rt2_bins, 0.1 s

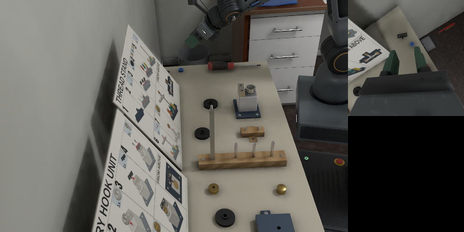R 569 58 155, 70 -10 -71, -16 -99 -1, 38. Base. Camera 289 1244 807, 24 -74 -63, -97 -24 -8

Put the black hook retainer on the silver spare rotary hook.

0 131 129 127 128 128 128 151 128 128 128
